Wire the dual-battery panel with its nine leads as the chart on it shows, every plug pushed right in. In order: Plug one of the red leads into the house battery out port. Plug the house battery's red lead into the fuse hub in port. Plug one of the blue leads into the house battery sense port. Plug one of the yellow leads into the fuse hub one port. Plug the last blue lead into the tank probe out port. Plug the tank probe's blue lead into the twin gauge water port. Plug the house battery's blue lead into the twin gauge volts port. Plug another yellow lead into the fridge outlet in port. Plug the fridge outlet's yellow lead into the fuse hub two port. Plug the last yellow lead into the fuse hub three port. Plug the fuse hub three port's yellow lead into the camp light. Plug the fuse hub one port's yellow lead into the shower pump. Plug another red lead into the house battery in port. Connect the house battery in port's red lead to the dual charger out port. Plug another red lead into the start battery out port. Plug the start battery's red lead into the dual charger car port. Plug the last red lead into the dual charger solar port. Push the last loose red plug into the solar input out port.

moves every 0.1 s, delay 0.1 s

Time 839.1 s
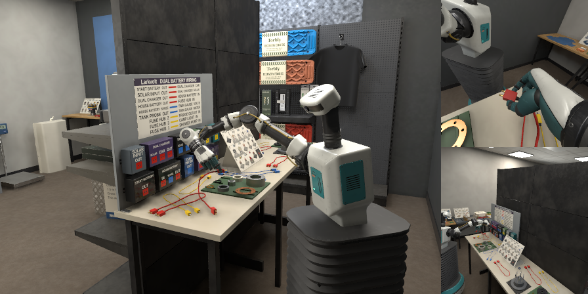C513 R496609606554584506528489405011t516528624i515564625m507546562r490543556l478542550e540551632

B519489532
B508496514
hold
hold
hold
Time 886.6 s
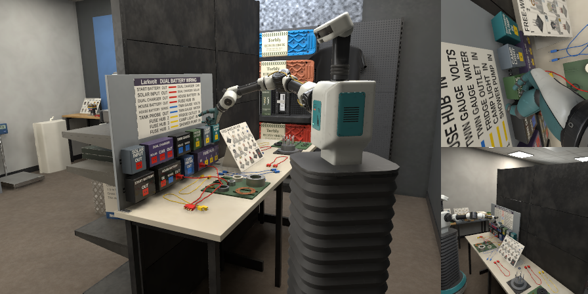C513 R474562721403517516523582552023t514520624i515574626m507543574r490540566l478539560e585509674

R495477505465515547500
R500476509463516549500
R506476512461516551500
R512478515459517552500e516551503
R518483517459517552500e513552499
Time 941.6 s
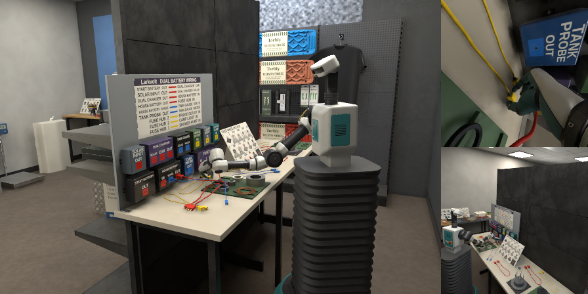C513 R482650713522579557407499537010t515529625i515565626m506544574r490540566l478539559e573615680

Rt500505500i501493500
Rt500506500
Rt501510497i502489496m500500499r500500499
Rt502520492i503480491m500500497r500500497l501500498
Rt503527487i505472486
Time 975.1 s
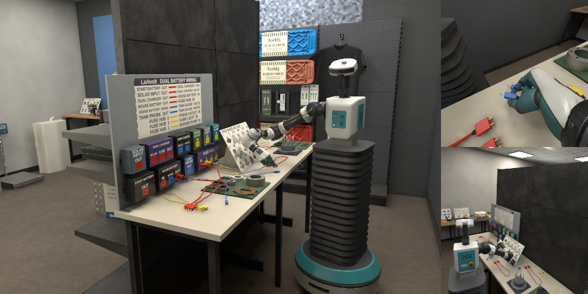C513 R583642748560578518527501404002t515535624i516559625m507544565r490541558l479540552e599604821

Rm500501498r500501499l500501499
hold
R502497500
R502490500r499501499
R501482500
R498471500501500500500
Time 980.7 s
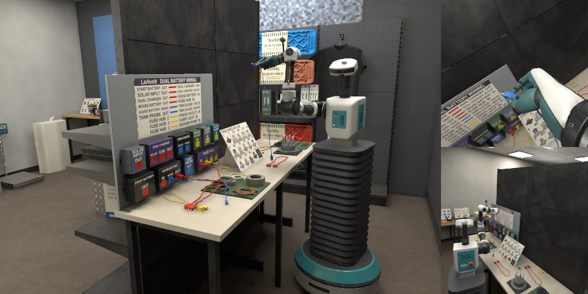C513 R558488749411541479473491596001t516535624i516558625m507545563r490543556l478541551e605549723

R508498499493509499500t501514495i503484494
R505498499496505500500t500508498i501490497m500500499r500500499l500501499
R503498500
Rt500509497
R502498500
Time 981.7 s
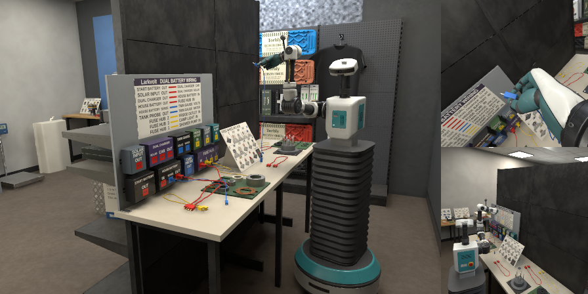C513 R560488749410540485484500599002t516534624i516558625m507545562r490543555l478542550e606546721

hold
hold
hold
hold
hold
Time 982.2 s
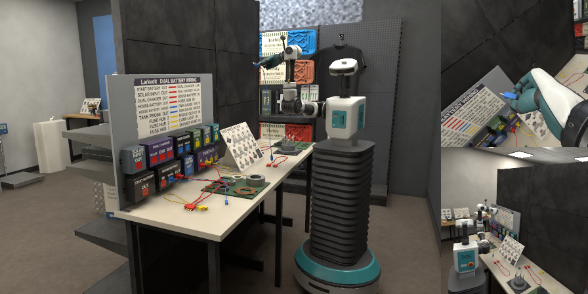C513 R560488749410540485484500599002t516534624i516558625m507545562r490543555l478542550e606546721

hold
hold
hold
hold
hold
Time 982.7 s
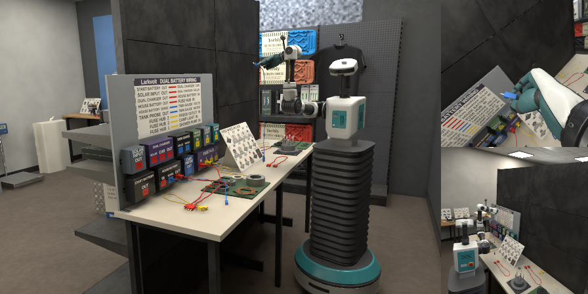C513 R560488749410540485484500599002t516534624i516558625m507545562r490543555l478542550e606546721

hold
hold
hold
hold
hold
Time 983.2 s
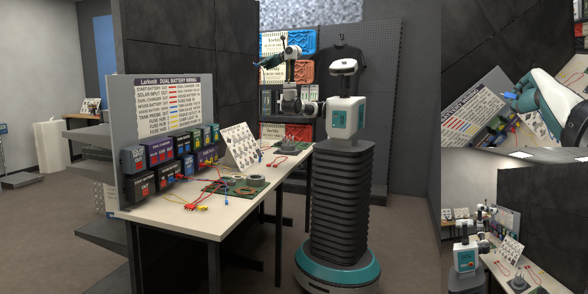C513 R560488749410540485484500599002t516534624i516558625m507545562r490543555l478542550e606546721

hold
hold
hold
hold
hold
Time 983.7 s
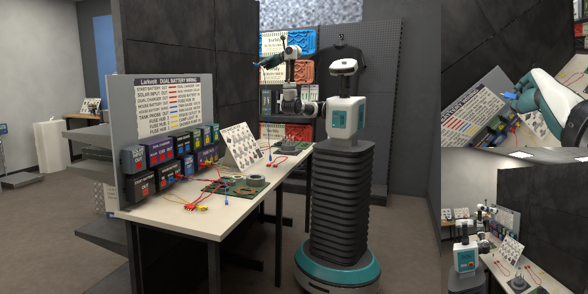C513 R560488749410540485484500599002t516534624i516558625m507545562r490543555l478542550e606546721

hold
hold
hold
hold
hold
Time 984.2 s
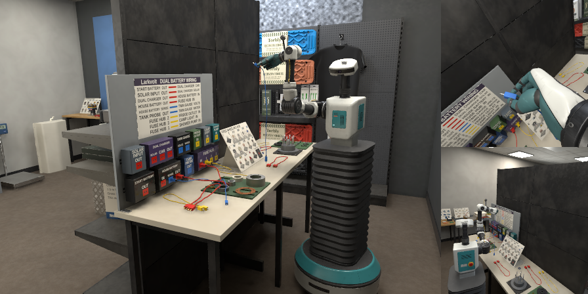C513 R560488749410540485484500599002t516534624i516558625m507545562r490543555l478542550e606546721

hold
hold
hold
hold
hold
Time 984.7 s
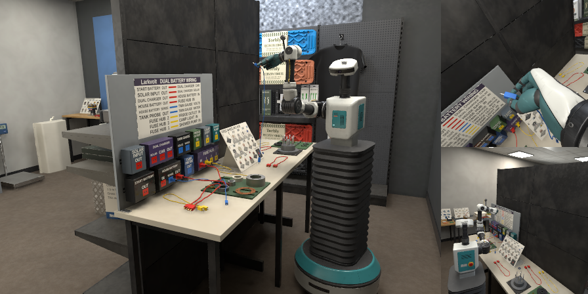C513 R560488749410540485484500599002t516534624i516558625m507545562r490543555l478542550e606546721

hold
hold
hold
hold
hold
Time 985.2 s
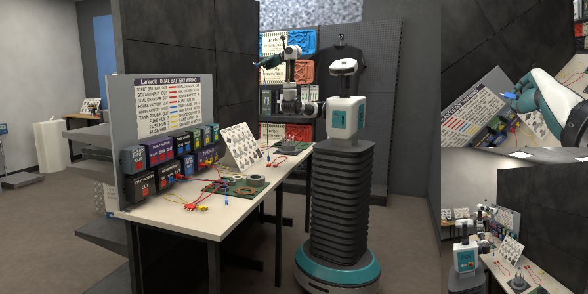C513 R560488749410540485484500599002t516534624i516558625m507545562r490543555l478542550e606546721

hold
hold
Rt502510497m500500501
hold
hold
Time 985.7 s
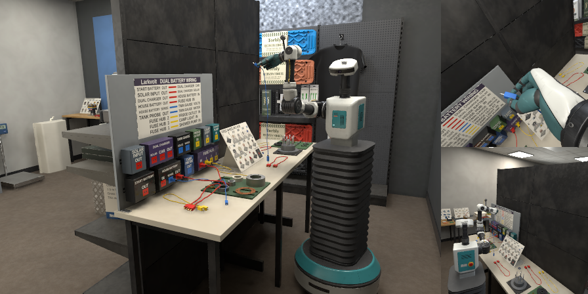C513 R560488749410540485484500599002t516534624i516558625m507545562r490543555l478542550e606546721

hold
hold
hold
hold
hold
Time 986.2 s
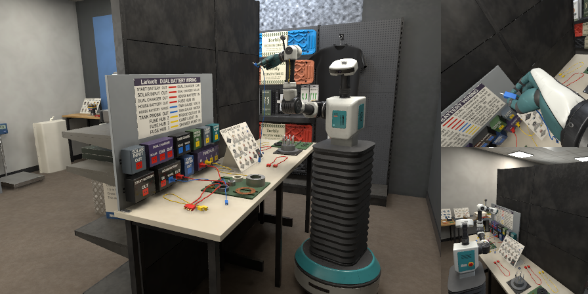C513 R560488749410540485484500599002t516534624i516558625m507545563r490543555l478542550e606546721

hold
hold
hold
hold
R500497496502499500500
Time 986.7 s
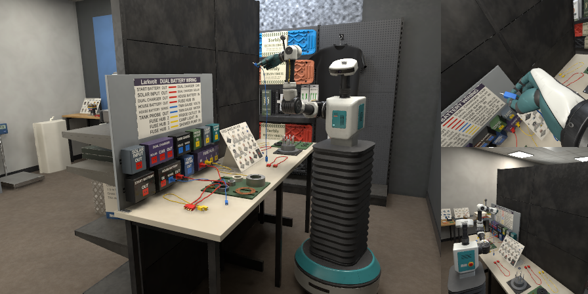C513 R560488749410540485484500599002t516534624i516558625m507545563r490543555l478542550e606546721

R498495492503498499500
R496493487505497499500
R495492485506496500500
R492491480507494501500
R491490476507493501500
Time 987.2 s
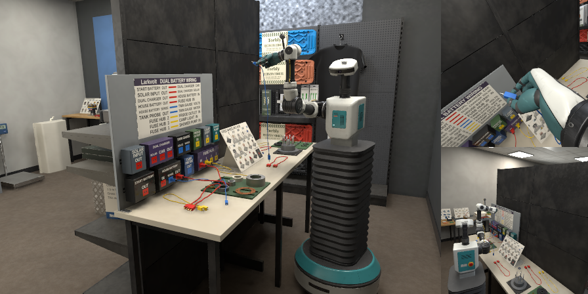C513 R558486744411542484479493598002t516534624i516558625m507545563r490543555l478542550e608546721

R489488471508492501500
R489487468508491501500
R488485464509490502500t500509497i502490496
R488484460509489503500t500512496i502487495l501500501
R488485458508488503500t501514495i503485494
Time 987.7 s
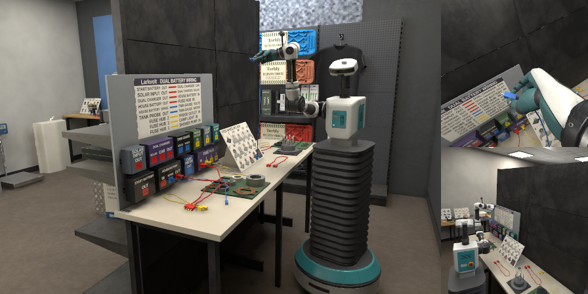C513 R552480728413543477466479592002t516534624i516558625m507545563r490543555l478542550e611544719

R489486458508487503500t501517494i503483493
R490487460507488503500t502519493i504481492
R493488464506489503500t502521492i504479491
R494489468505490503500t502522492i503478490
R496491471504490502500
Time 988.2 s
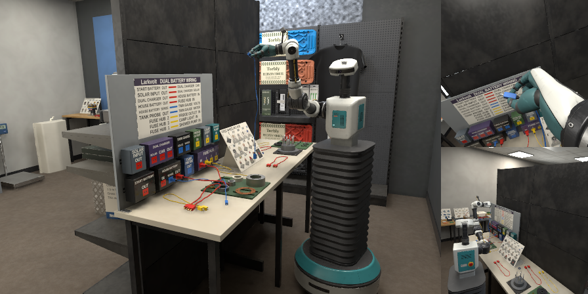C513 R546475708416543466450467580002t516534624i516557625m507545563r490543555l478542551e615540717

R497492475503492502500
R499493479502493502500t502515495i503485494
R500495484502494502500t501509498i501491497m500500499
R500496488501495501500
R501497494t501510497
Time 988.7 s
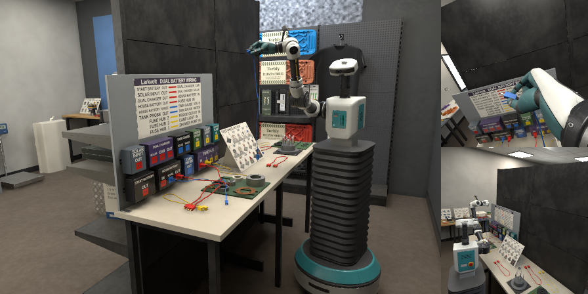C513 R545472696420543458442461572003t516534624i516558625m507545562r490543555l478542551e617537717

hold
hold
hold
hold
hold
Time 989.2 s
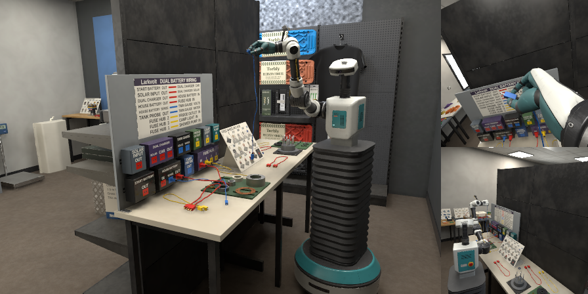C513 R544472695420543457441462571002t516534624i516558625m507545562r490543555l478542551e617537717

R503498500
hold
hold
hold
hold
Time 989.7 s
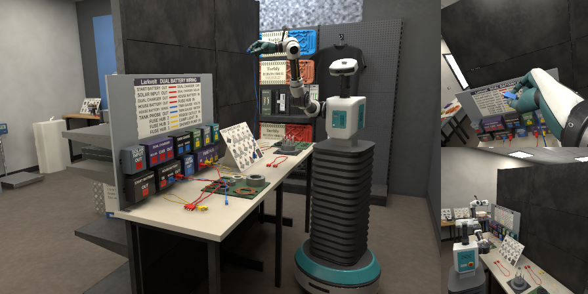C513 R545472695420543457441462571002t516534624i516558625m507545562r490543555l478542551e617537717

hold
hold
hold
hold
B502502499
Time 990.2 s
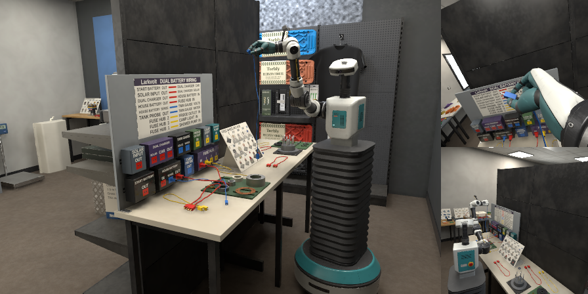C513 R545472695420543457441462571002t516534624i516558625m507545562r490543555l478542551e617537717

B506504497
R502498499 B510507494
B513510492
B515512490
B518514489
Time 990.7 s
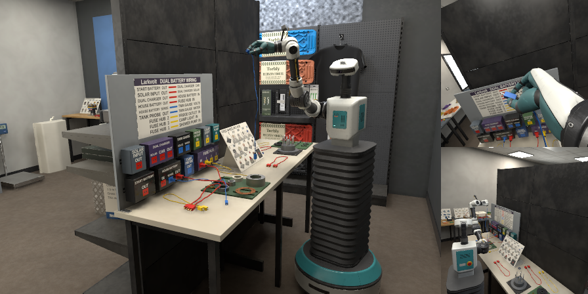C513 R543472693420543458442462572002t516534624i516558625m507545562r490543555l478542551e616536713

B521516487
B524519485
B527521483
B530523481
B533524480
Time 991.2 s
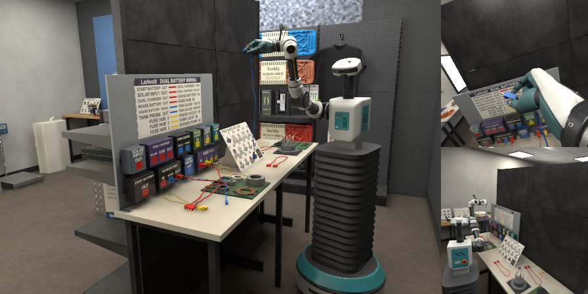C513 R539472686418543463446462575002t516534624i516558625m507545562r490543555l478542551e613536703

B535526479
B538528477
B540530475
B542531473
B544532473
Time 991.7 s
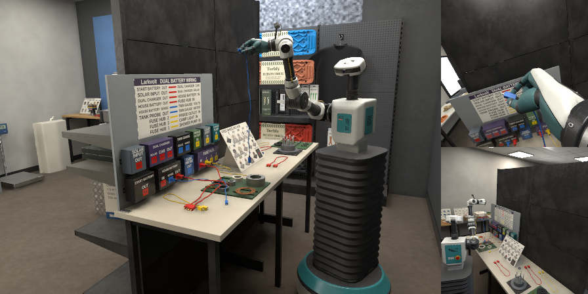C513 R531472675415543470453462579002t516534624i516558625m507545562r490543555l478542551e607536686

B546534472
B548536471
B549537470
B550537469
B551537468
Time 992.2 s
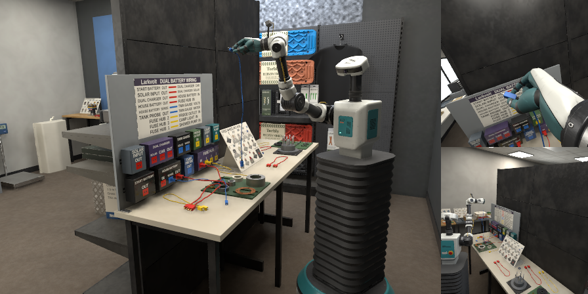C513 R520472662412543479461462584002t516534624i516558625m507545562r490543555l478542551e597536666

B552538468
B552538468
B552538468
B554539467
B554540467
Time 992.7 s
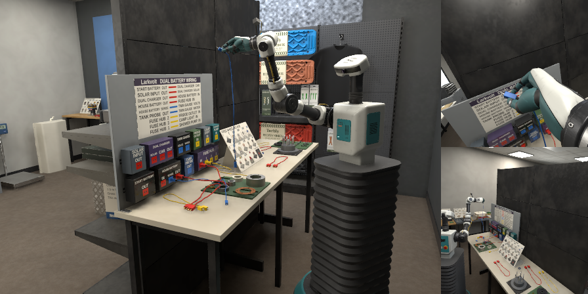C513 R506472650410543490472462588002t516534624i516558625m507545562r490543555l478542551e583536645

B553539468
B552539468
B551538468
B552538468
B551537469
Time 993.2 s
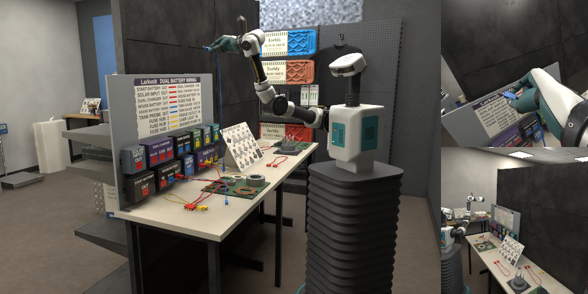C513 R491472639409542501483462591002t516534624i516558625m507545562r490543555l478542551e566536625

B549536470
B547535471
B546534471
B545533472
B543532474
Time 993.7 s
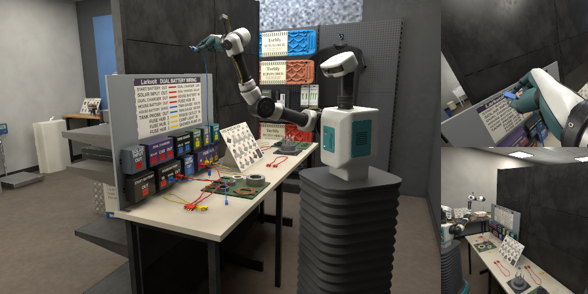C513 R476472631410543510493462592002t516534624i516558625m507545562r490543555l478542551e549536608

B541531475
B538528476
B537527477
B533525480
B531523481
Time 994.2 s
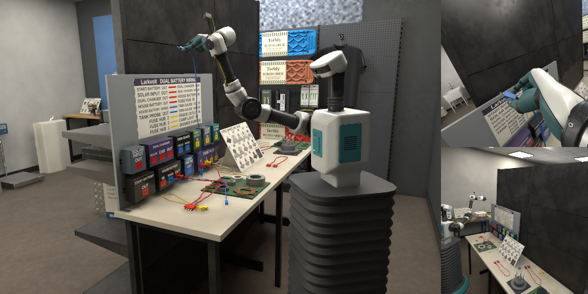C513 R463472625411543518501462592002t516534624i516558625m507545562r490543555l478542551e534536596

B528521482
B525519484
B523518486
B520515488
B517513490
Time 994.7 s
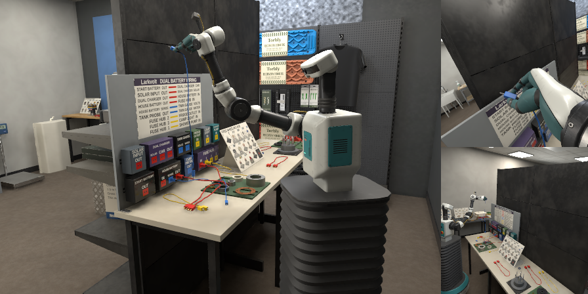C513 R454472623413543524506462592002t516534624i516558625m507545562r490543555l478542551e522536589

B513510492
B510508493
B507505495
B504503497
hold
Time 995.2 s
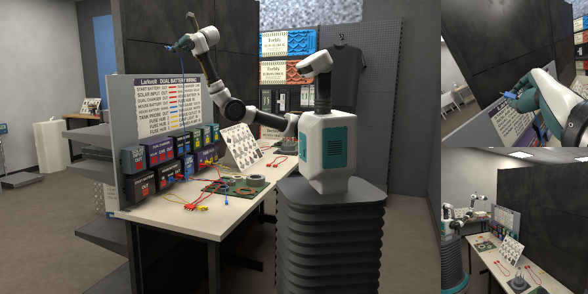C513 R451472621413543526509462592002t516534624i516558625m507545562r490543555l478542551e517536585

hold
hold
hold
hold
hold
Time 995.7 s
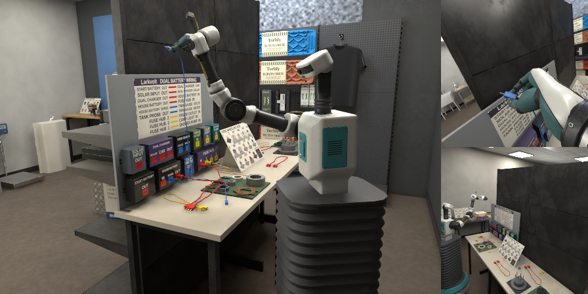C513 R451472622413543526509462592002t516534624i516558625m507545562r490543555l478542551e517536585

hold
hold
hold
hold
hold
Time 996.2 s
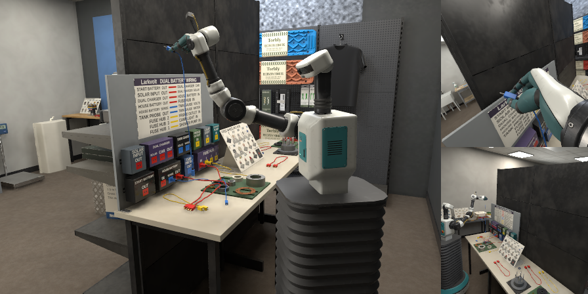C513 R451472622413543526509462592002t516534624i516558625m507545562r490543555l478542551e517536585

hold
hold
hold
hold
hold
